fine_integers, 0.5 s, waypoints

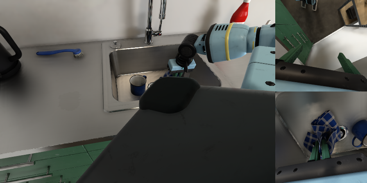R 309 -641 103, 16 -14 -98, 71 70 1, 7. L 417 345 441, 0 0 -100, 0 100 0, 110. Camera 142 -66 609, 39 -56 -73, -82 -57 0
30920,-64109,10318,11304,27114,-1023,683,41672,34467,44054,4,-31408,4,11000

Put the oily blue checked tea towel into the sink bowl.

31454,-64609,6626,11310,27054,-1028,536,41658,34458,44082,2,-31416,0,11000
